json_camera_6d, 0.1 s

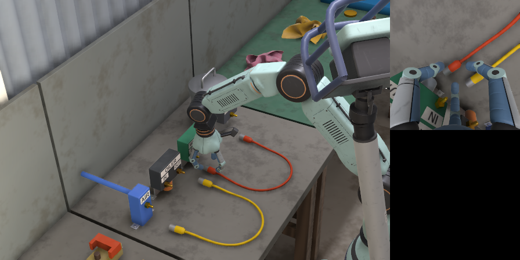R 52 109 2033, 12 70 70, -29 70 -65, 49, tips 0 -32 147, 28 16 147, -29 17 147. Base. Camera 1347, -5 -80 -60
{"arm": {"position": [0.052, 0.109, 2.033], "rotation": [0.949, 0.122, -0.292, -0.291, 0.700, -0.653], "gripper": 0.049, "thumb": [0.000, -0.032, 0.147], "index": [0.028, 0.016, 0.147], "middle": [-0.029, 0.017, 0.147]}, "base": [0.000, 0.000, 0.000]}

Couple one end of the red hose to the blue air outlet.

{"arm": {"position": [0.056, 0.123, 2.046], "rotation": [0.949, 0.122, -0.292, -0.291, 0.700, -0.653], "gripper": 0.040, "thumb": [0.000, -0.026, 0.147], "index": [0.023, 0.013, 0.147], "middle": [-0.025, 0.014, 0.147]}, "base": [0.000, 0.000, 0.000]}
